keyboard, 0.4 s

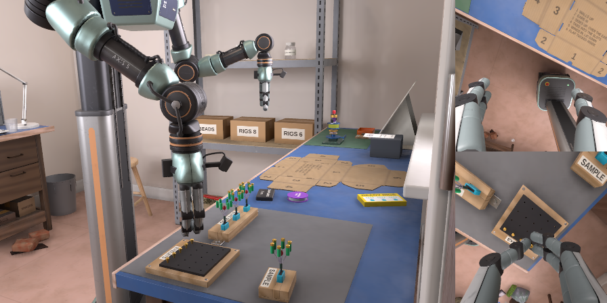R -79 307 727, 0 100 0, 25 0 -97, 0, tips 0 -9 145, 12 7 146, -12 9 146. L 141 179 1607, 0 100 0, -6 0 -100, 126, tips 0 75 145, 12 -74 147, -12 -74 147. Base. Camera 389, -1 22 98, 100 3 0

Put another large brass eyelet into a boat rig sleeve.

R> d37 r33 w80 q16
